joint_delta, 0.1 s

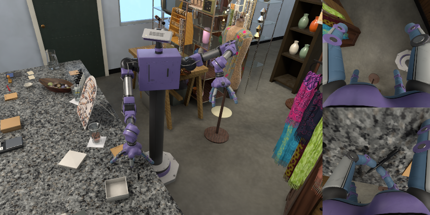R joints 46 1 63 55 -141 -118, 718 -269 -1, 0 -1 -100, -99 13 0, 6, tips 0 -13 162, 138 0 164, 0 13 161, -133 0 168. L joints 15 110 133 -114 91 -41, 465 413 284, 38 14 -91, 53 -84 9, 195, tips 0 110 179, 110 0 179, 0 -110 179, -110 0 179. Camera 1825 -284 1209, -81 14 -57, 16 99 3

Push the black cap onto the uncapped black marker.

R498502499504504498494t500502499i492500506m500496498r503500502 L499503500503496501500
